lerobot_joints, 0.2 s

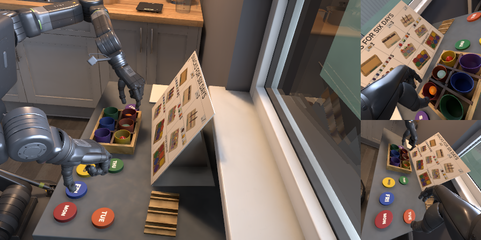R joints 128 85 -112 110 112 -62 -29, 442 -346 141, 0 0 -100, 64 77 0, 62, tips 15 8 124, 24 85 126, 6 85 126, -10 40 66, -21 39 59. L joints 109 42 -103 116 66 -54 51, 500 76 89, 0 -1 -100, -84 55 0, 28, tips 15 -17 125, 15 -76 126, 6 -44 74, -10 -41 65, -22 -39 60. Torso joints 180. Base. Camera 597 -821 641, 8 82 -56, 100 -5 8
{"right_j1.pos": 128.4, "right_j2.pos": 84.5, "right_j3.pos": -112.2, "right_j4.pos": 110.4, "right_j5.pos": 111.5, "right_j6.pos": -61.6, "right_j7.pos": -28.5, "right_grip.pos": 65, "right_thumb_x.pos": 15.2, "right_thumb_y.pos": 8.2, "right_thumb_z.pos": 124.5, "right_index_x.pos": 23.6, "right_index_y.pos": 84.9, "right_index_z.pos": 125.8, "right_middle_x.pos": 6.0, "right_middle_y.pos": 85.3, "right_middle_z.pos": 125.7, "right_ring_x.pos": -10.2, "right_ring_y.pos": 39.9, "right_ring_z.pos": 66.0, "right_little_x.pos": -21.2, "right_little_y.pos": 39.4, "right_little_z.pos": 59.2, "left_j1.pos": 108.9, "left_j2.pos": 42.2, "left_j3.pos": -102.6, "left_j4.pos": 115.8, "left_j5.pos": 65.5, "left_j6.pos": -54.0, "left_j7.pos": 50.5, "left_grip.pos": 29, "left_thumb_x.pos": 14.9, "left_thumb_y.pos": -17.4, "left_thumb_z.pos": 124.5, "left_index_x.pos": 15.0, "left_index_y.pos": -76.3, "left_index_z.pos": 125.7, "left_middle_x.pos": 6.3, "left_middle_y.pos": -43.6, "left_middle_z.pos": 74.1, "left_ring_x.pos": -9.7, "left_ring_y.pos": -40.9, "left_ring_z.pos": 64.8, "left_little_x.pos": -21.7, "left_little_y.pos": -39.1, "left_little_z.pos": 59.8, "t1.pos": 180.4, "forward.pos": 0.0, "left.pos": 0.0, "turn_left.pos": 0.0}

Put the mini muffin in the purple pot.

{"right_j1.pos": 128.4, "right_j2.pos": 84.5, "right_j3.pos": -112.2, "right_j4.pos": 110.4, "right_j5.pos": 111.5, "right_j6.pos": -61.5, "right_j7.pos": -28.4, "right_grip.pos": 65, "right_thumb_x.pos": 15.3, "right_thumb_y.pos": 7.4, "right_thumb_z.pos": 124.5, "right_index_x.pos": 23.6, "right_index_y.pos": 85.4, "right_index_z.pos": 125.7, "right_middle_x.pos": 6.0, "right_middle_y.pos": 85.4, "right_middle_z.pos": 125.7, "right_ring_x.pos": -10.3, "right_ring_y.pos": 39.9, "right_ring_z.pos": 65.9, "right_little_x.pos": -21.6, "right_little_y.pos": 39.4, "right_little_z.pos": 58.5, "left_j1.pos": 109.5, "left_j2.pos": 49.0, "left_j3.pos": -102.9, "left_j4.pos": 115.3, "left_j5.pos": 69.6, "left_j6.pos": -51.7, "left_j7.pos": 41.9, "left_grip.pos": 29, "left_thumb_x.pos": 15.0, "left_thumb_y.pos": -17.5, "left_thumb_z.pos": 124.5, "left_index_x.pos": 14.9, "left_index_y.pos": -75.9, "left_index_z.pos": 125.6, "left_middle_x.pos": 6.3, "left_middle_y.pos": -43.7, "left_middle_z.pos": 74.0, "left_ring_x.pos": -9.7, "left_ring_y.pos": -40.1, "left_ring_z.pos": 65.6, "left_little_x.pos": -21.7, "left_little_y.pos": -39.4, "left_little_z.pos": 59.2, "t1.pos": 180.4, "forward.pos": -0.1, "left.pos": 0.1, "turn_left.pos": 0.0}
